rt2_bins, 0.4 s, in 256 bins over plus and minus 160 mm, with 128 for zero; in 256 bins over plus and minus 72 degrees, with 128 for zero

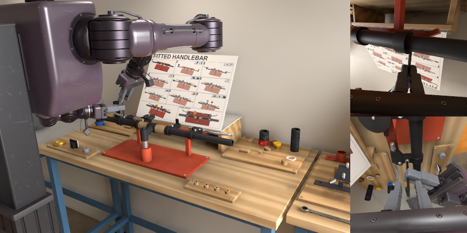R 459 111 202, 1 53 -85, -100 2 0, 24. L 454 124 163, 85 -51 -9, 52 86 0, 4. Base. Camera -479 -784 545, 78 54 -32, 55 -83 -5

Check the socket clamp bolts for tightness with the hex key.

0 128 130 125 128 128 128 254 128 128 128 128 128 128 255 128 128 128
